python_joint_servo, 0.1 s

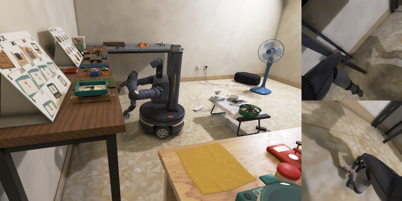R joints 71 30 -134 98 -159 67 -41, 457 -206 8, 0 0 -100, 88 -47 0, 8, tips 17 31 106, 18 63 108, 6 43 74, -10 40 66, -22 39 60. L joints 105 52 -67 134 84 -103 78, 406 167 518, 0 0 -100, -100 0 0, 96, tips 15 12 123, 21 -106 124, 4 -106 125, -13 -107 122, -28 -104 102. Torso joints 46. Base. Camera 135 1840 1166, 0 -92 -40, -100 -1 2
right.servo_j([1.234, 0.519, -2.335, 1.706, -2.780, 1.174, -0.718])
right.gripper.move(0.008)
right.move_thumb(0.017, 0.031, 0.106)
right.move_index(0.018, 0.063, 0.108)
right.move_middle(0.006, 0.043, 0.074)
right.move_ring(-0.010, 0.040, 0.066)
right.move_little(-0.022, 0.039, 0.060)
left.servo_j([1.840, 0.909, -1.174, 2.335, 1.469, -1.795, 1.368])
left.gripper.move(0.096)
left.move_thumb(0.015, 0.012, 0.123)
left.move_index(0.021, -0.106, 0.124)
left.move_middle(0.004, -0.106, 0.125)
left.move_ring(-0.013, -0.107, 0.122)
left.move_little(-0.028, -0.104, 0.102)
torso.move(0.046)
base.move(0.000, 0.000, 0.000)

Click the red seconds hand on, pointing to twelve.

right.servo_j([1.207, 0.526, -2.321, 1.678, -2.815, 1.145, -0.742])
right.move_thumb(0.017, 0.031, 0.107)
right.move_ring(-0.010, 0.040, 0.065)
right.move_little(-0.022, 0.039, 0.059)
